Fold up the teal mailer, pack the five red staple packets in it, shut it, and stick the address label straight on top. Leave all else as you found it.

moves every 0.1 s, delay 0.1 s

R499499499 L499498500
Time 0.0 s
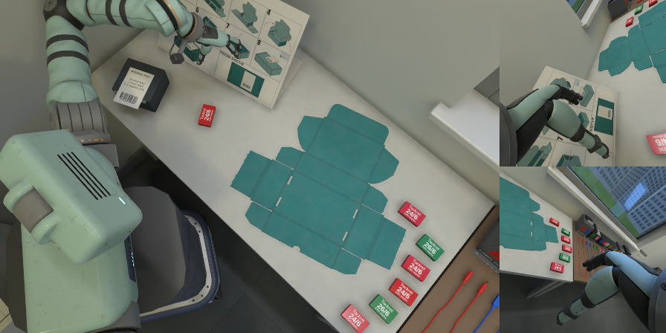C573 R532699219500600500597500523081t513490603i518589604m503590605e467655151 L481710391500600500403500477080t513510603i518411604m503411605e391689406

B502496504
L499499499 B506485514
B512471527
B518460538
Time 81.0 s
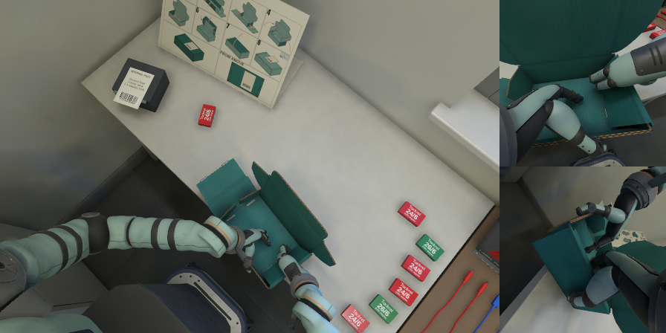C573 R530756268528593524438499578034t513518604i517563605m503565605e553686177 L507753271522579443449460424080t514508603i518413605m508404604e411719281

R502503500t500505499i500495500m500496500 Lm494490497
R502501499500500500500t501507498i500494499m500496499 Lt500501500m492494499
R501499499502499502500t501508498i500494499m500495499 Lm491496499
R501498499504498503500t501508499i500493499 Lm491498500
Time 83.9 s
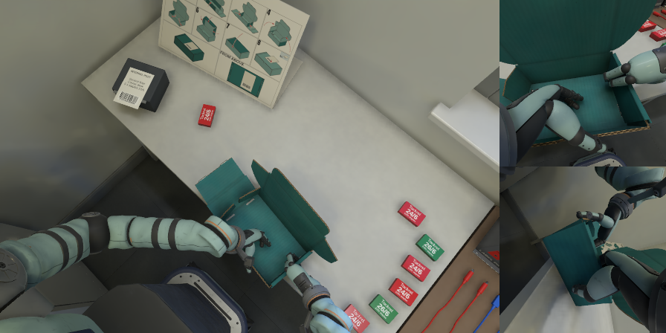C573 R532756267511589544432475569005t512531604i516547604m504548604e559671183 L507753271522579443449459424076t514506603i518413605m500421606e411719281

R498498500502499502500 Lt500499500m500475495
R498498500504497504500 Lt500502501m501473495
R498498500505497504500 Lt500504501m502472494
R498498499504498503500 Lm502472493
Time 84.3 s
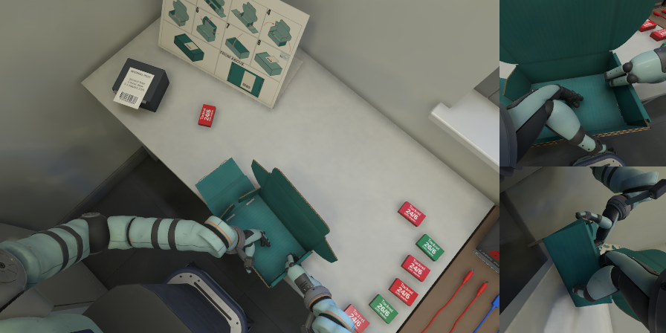C573 R532756267507588548432470566005t512530604i516547604m504547604e559668187 L507753271522579443449459424080t513508604i518413605m503416606e411719281

Lt499503500m501473493
R498498499501499501500 Lm500474492
R498498500498500498500
R497497500496501496500 Lm498476492
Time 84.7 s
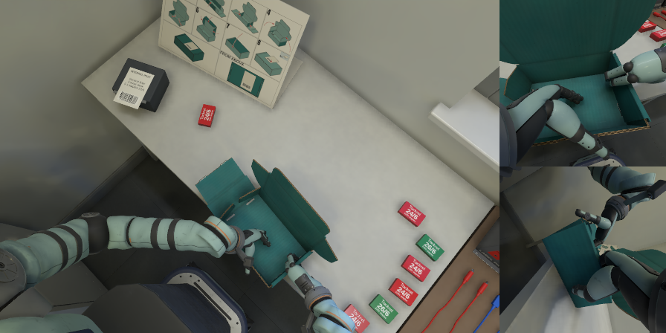C573 R532756267509588546432472568005t512530604i516547604m504547604e559669186 L507753271522579443449459424080t513512603i518413605m507409605e411719281

R497497500498501498500 Lt500499500
R497498500500500500500 Lm495480494
Lm494482494
Lm493485495
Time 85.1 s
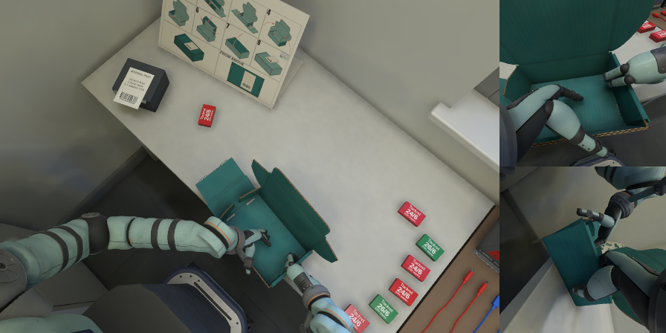C573 R532756267512589544432475569005t512531604i516547604m504548604e559670184 L507753271523579443449460424080t513510603i518413605m508402603e411719281

Lm492489496
Lm491491497
Lm490493498
Lm490494499
Lm492496500
Lm491497500
Lm491498500
Lm490500501
Lm490501501
Lm490503501
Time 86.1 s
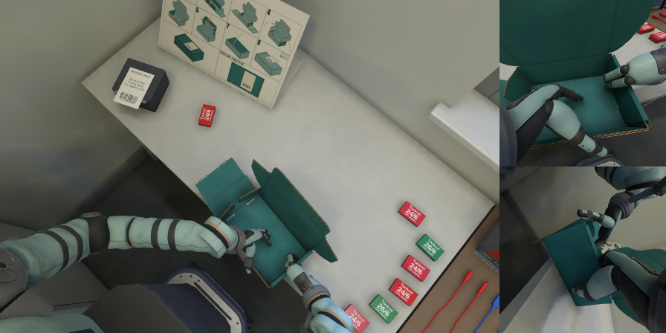C573 R532756267511589544432475569005t512531604i516547604m504548604e559670184 L508752271523579444448461424080t513511603i518413605m506403604e411719281

R494498502500500498500t503521490i501489495m499496498 Lm490504501
R492498503500501494500t503517493i501492497m499497499 Lm489505502
R495497501501502491500t502515494i501494498m500499499 Lm489506502
R500497499501503489500t502515494i500497499m500501500 Lm491507503
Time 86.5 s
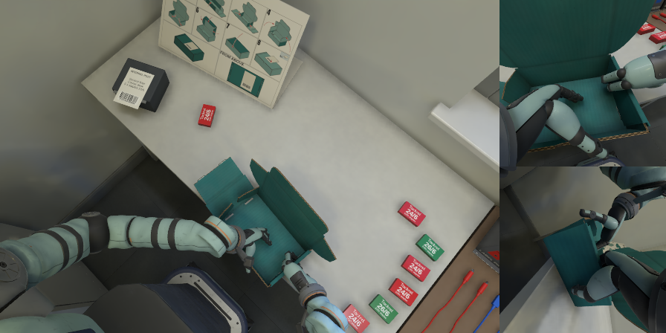C573 R531756267519588544431480570005t513529604i518547604m503548604e554685171 L508752271523580444448461424080t512512602i518413605m503405604e411719282

R501498500500504488500t501513495i500497499 Lt502498501m492508503
R500498502502506484500t501513495 Lm492509503
R500499503505507478500t500513495i500494498m500497499 Lt502497501m492510503
R501500502505507480500 Lm492511503
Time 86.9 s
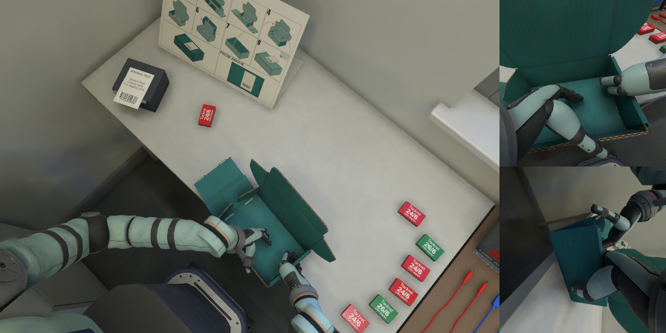C573 R532756267542579544434494574005t515531603i518548605m503549604e541702163 L508752272523580444448461424080t513512602i518413605m503405604e411719282

R501502502504506485500t498512496i499493498 Lt501496501m492512503
R502506502503504491500t499505498i499497499m500499499 Lt501496501m493513503
R502509501t499499500i499500500m500500499 Lt501496501m493513503
R502512501t499499500i500501500m500501500 Lt501496501m494513502
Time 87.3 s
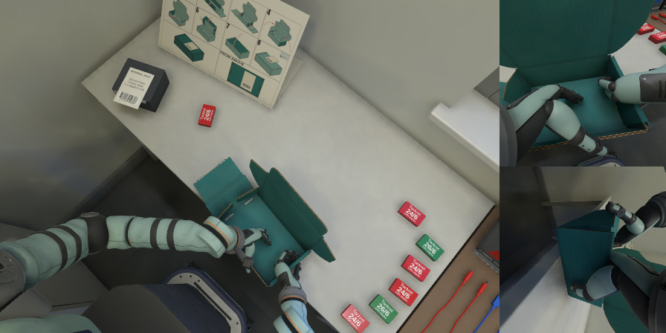C573 R532756268553572544438499578007t516530603i518549605m503549604e533709161 L507752271523580444448461424080t513509603i518413605m502409605e411718282

R502515500t499498500i500502500m500502500
R502517499t500499500i500503500m500503501
R503518499t501499500m500502500 Lt500497500m495503501
R504520499 Lm496500501
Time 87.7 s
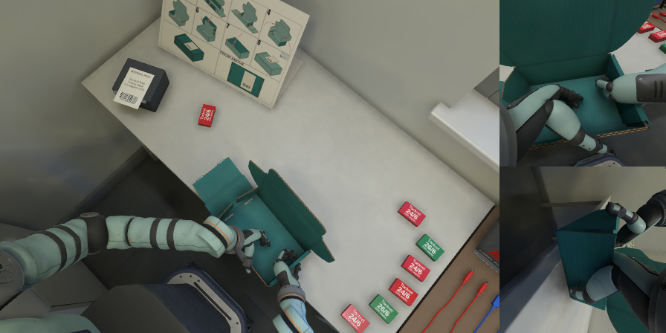C573 R531757268552574542438499578013t514526604i518551605m503552604e533709162 L507753271523579443448460424079t514507604i518413605m500418606e411718282

R505521499t501501499 Lm496498500
R507520498t501502499 Lm496496500
Rt501503499i501501500 Lt499500499m496495500
Rt502504499 Lt499501500m496493500
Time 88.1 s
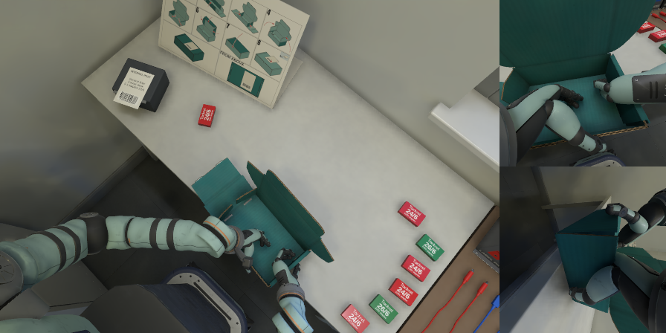C573 R531758268551576541438500578015t514525604i517552605m503552604e533709163 L507753271523579443448460424077t514505603i518413605m500418606e411718282

R507519498 Lt499504500m497492500
R503501501500500500500t502504499i501501500 L503501501500500500500t499504500m497490499
Lt500503500m497489499
Rt501504499 L502501501499500501500t500502500m499487499
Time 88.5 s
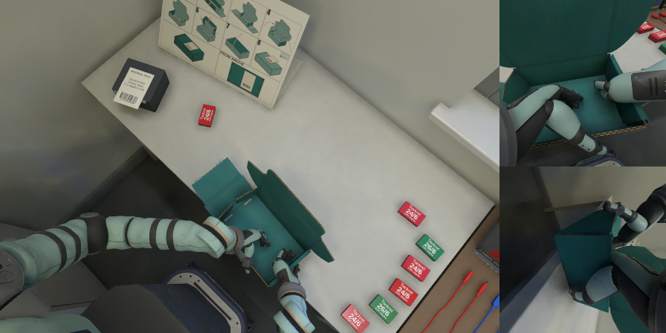C573 R531758269549578538438500579014t516526604i518552604m503552604e535708164 L508753271523579443448461424080t513510603i518413605m500417606e411719282

Lm500486498
Lm501485498
Rt500504499
Rt497500500i499502501m500501501 Lt500498500i500501500m502491498
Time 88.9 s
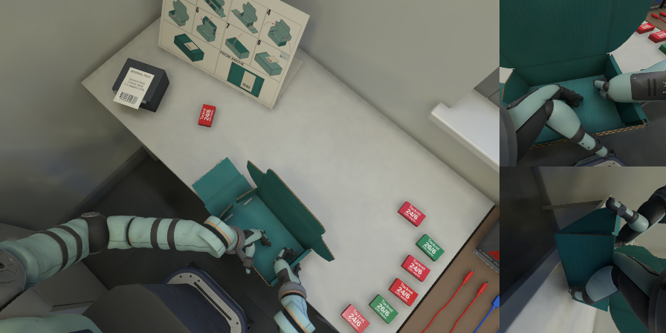C573 R531758269551577540438500579014t516526604i519553605m503552604e534708164 L507752271523579443448460424080t513511603i518413605m501414606e411719281

R501504500500502493500t497498501i499498501m500498501 L500490504t500493501i500507500m502503499
R502506500497506485500t497497501i499497500m500497501 L498474510t500491501i500511500m501510499
R502506499497506486500t498499500m500498500 L493464513503505497500t500491501m501512500
R501506499499503492500t500511497i500494498m500498499 L488464514508512492500t500493500i500503499m500505500
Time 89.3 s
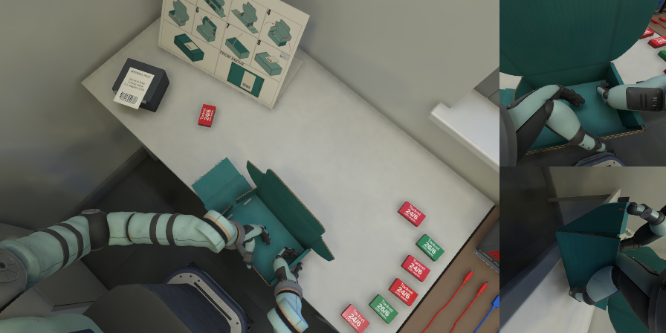C573 R532758269561571534443510582015t513523604i517551605m503551605e528713165 L506743275522580444446462425067t513502604i518424605m503421605e411717285

Rt502523492i500488495m501495497 L483468519511518487500t500496500i500501500m500501500
R500507500t503527489i499484493m501492496 L477472527514523485500t500485500i499509500m500505500
Rt503521490 L474478532516525484500t500498500i500501500m500503500
L472485535516525483500i500498500
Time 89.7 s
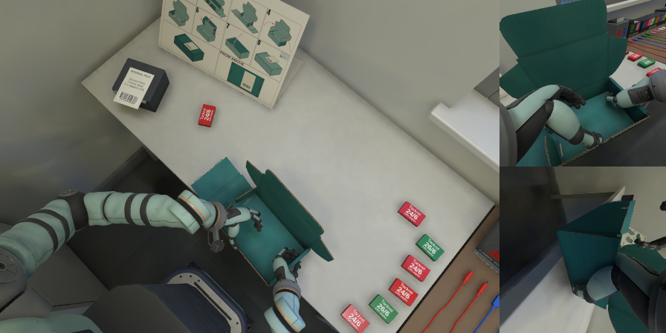C573 R532758269562571533443511582005t513532602i516549604m504550604e528713165 L497731285523586454419491442052t513492605i518429605m503425605e396711297

Rm500494497 L471492538515525483500
Rt503519491 L471497540515525483500
Rt503518491 L472500542516525483500
Rt503518492i501487494m500495497 L472502544516524483500e471476511
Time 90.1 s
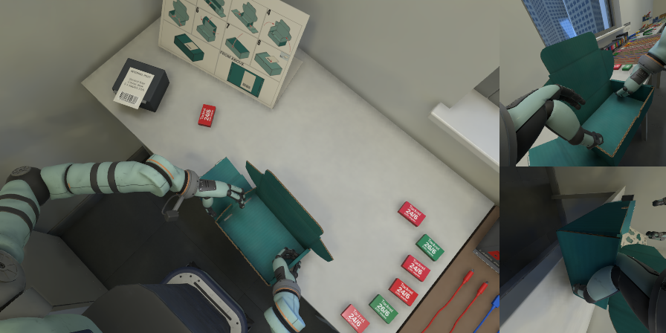C573 R532758268562571533443511582005t513532602i516549604m504550604e528713165 L485729303530589465405524478059t513496604i518424605m503425605e377698306

Rt503517493i501488495 L472504545516524483500e482492499
Rm500495498 L473506545517524483500
L473509544517525483500
Rt502517493 L473512543516525483500
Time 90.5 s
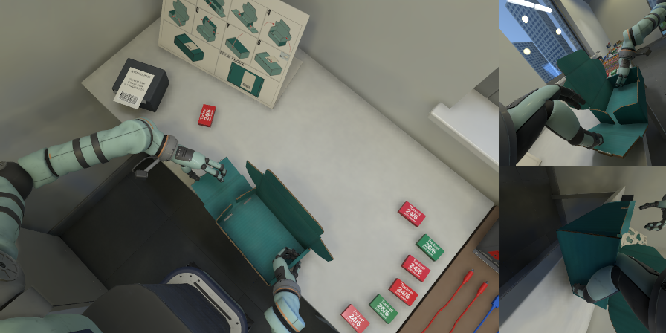C573 R532758269562571533443511582005t513532602i517549604m503550604e528713165 L472732323542587474414547520059t513496604i518424605m503425605e373698305

Rt502516493 L479514538516525483500
L487516530517525483500
L497520520517525484500
L505523512517525484500e556501508
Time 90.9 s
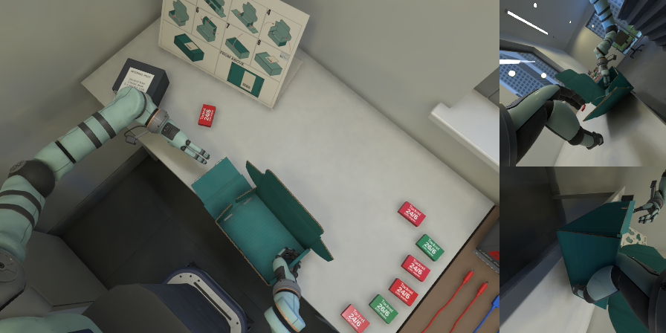C573 R532758269562571533443511582005t513532602i518549604m503550604e528713165 L466739337556580477444557560059t513496604i518424605m503425605e388700308

L510528502513519489500e556502502
L512532494507510495500
L514516488503505500500
L517493484500502502500
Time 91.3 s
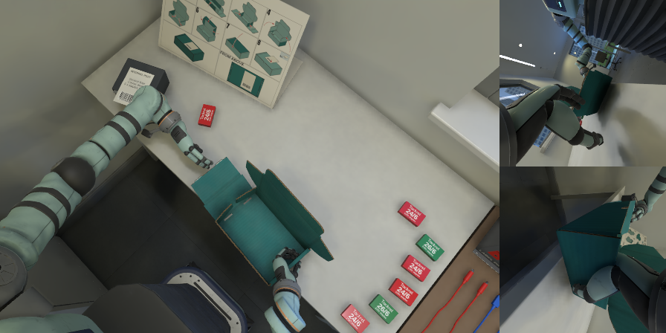C573 R532758269561572533443511582005t513532602i518549604m503550604e528713165 L471750336561576475463554575059t513496604i518424605m503425605e406700308

L520482481499500503500m500499500
L523483478499500504500
L525486477499499505500
L527488477500498506500
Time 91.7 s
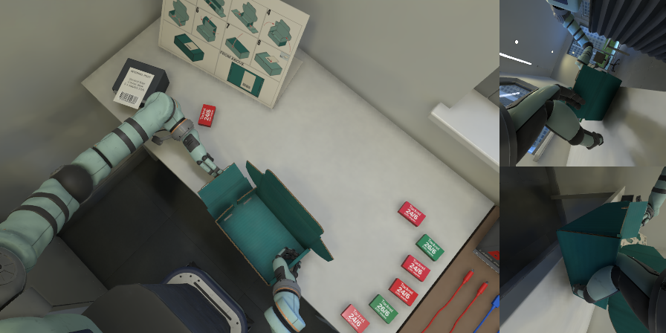C573 R532758269562571533443511582005t513532602i518549604m503550604e528713165 L481743327556579475459553574059t513496604i518424605m503424605e403704305

L526490477502498507500
L525490477503498508500
L525493476504498507500
L524497474504498505500
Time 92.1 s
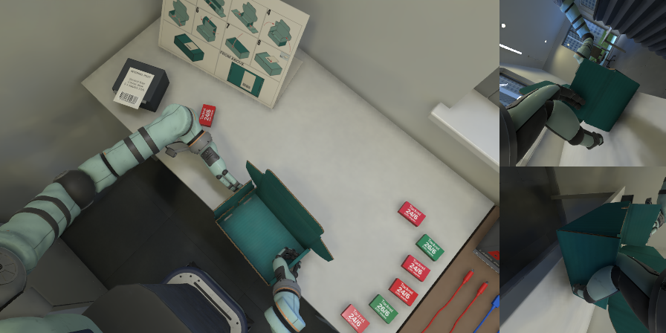C573 R532758269562571533443511582005t513532602i518549604m503550604e528713165 L492740317547586480451544575059t513496604i518424605m503425605e404706303

L522505475503499504500
L520513477503499503500i500496500m500501500
L515517482501495501500i500494500
L508516488499489499500
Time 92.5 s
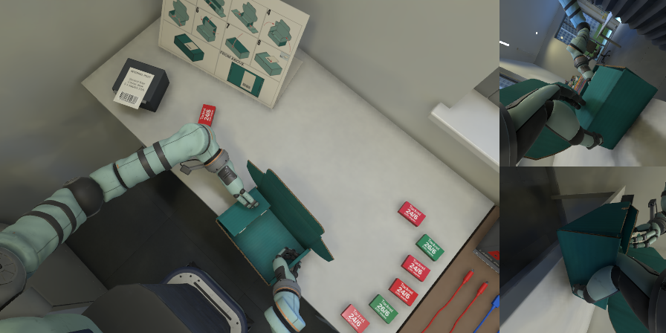C573 R532758269561572533443511582005t513532602i518549604m503549604e528713165 L500744307544589485446539574059t513496604i518425605m503425605e408709298

L503512493499490498500i500498500
R500506499502501495500 L502507496499496499500
L502504498
hold
